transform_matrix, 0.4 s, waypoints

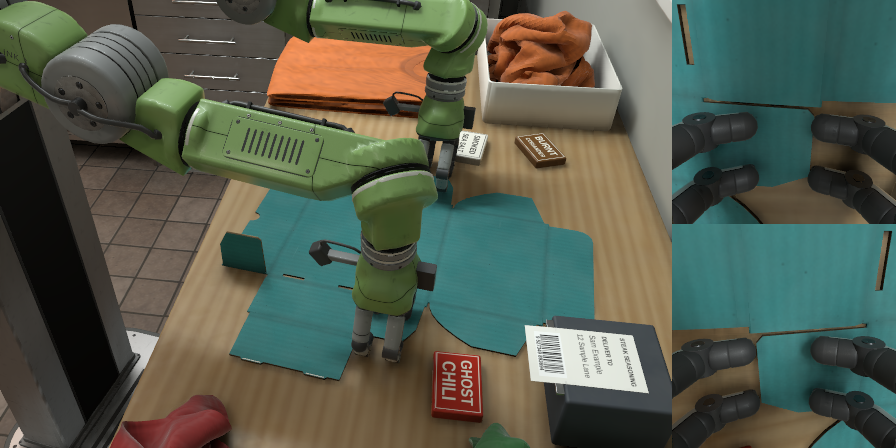R 611 -180 1, 0 14 -99, 0 99 14, 31, tips 18 -23 131, 18 23 131, -18 23 131, -18 -24 131. L 612 150 1, 0 -14 -99, 0 99 -14, 30, tips 18 23 131, 18 -23 131, -18 -23 131, -18 23 131. Base. Camera 709 -727 613, -22 75 -63, 96 28 0
right matrix: -1.000 -0.002 -0.002 0.611 -0.002 0.990 0.138 -0.180 0.002 0.138 -0.990 0.001; gripper: 0.031; thumb: 0.018 -0.023 0.131; index: 0.018 0.023 0.131; middle: -0.018 0.023 0.131; ring: -0.018 -0.024 0.131
left matrix: -1.000 0.003 -0.001 0.612 0.003 0.990 -0.139 0.150 0.001 -0.139 -0.990 0.001; gripper: 0.030; thumb: 0.018 0.023 0.131; index: 0.018 -0.023 0.131; middle: -0.018 -0.023 0.131; ring: -0.018 0.023 0.131
base: 0.000 0.000 0.000

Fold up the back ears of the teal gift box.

right matrix: -1.000 0.006 0.005 0.612 0.007 0.991 0.134 -0.174 -0.004 0.134 -0.991 0.001; thumb: 0.018 -0.024 0.131; index: 0.018 0.023 0.130; middle: -0.018 0.023 0.130; ring: -0.018 -0.023 0.131
left matrix: -1.000 -0.006 0.000 0.611 -0.006 0.990 -0.141 0.142 0.001 -0.141 -0.990 0.000; gripper: 0.031; ring: -0.018 0.022 0.130
